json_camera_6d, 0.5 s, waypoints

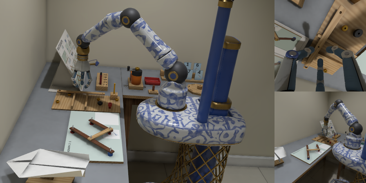R -310 -38 1948, -10 91 40, 7 41 -91, 38, tips 0 -27 147, 23 13 146, -23 13 147. Base. Camera 862, 10 -91 -40
{"arm": {"position": [-0.310, -0.038, 1.948], "rotation": [0.993, 0.060, 0.104, 0.071, 0.408, -0.910], "gripper": 0.038, "thumb": [0.000, -0.027, 0.147], "index": [0.023, 0.013, 0.146], "middle": [-0.023, 0.013, 0.147]}, "base": [0.000, 0.000, 0.000]}

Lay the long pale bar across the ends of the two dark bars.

{"arm": {"position": [-0.315, 0.001, 1.964], "rotation": [0.992, 0.068, 0.109, 0.072, 0.409, -0.910], "gripper": 0.038, "thumb": [0.000, -0.027, 0.147], "index": [0.023, 0.013, 0.146], "middle": [-0.023, 0.014, 0.147]}, "base": [0.000, 0.000, 0.000]}
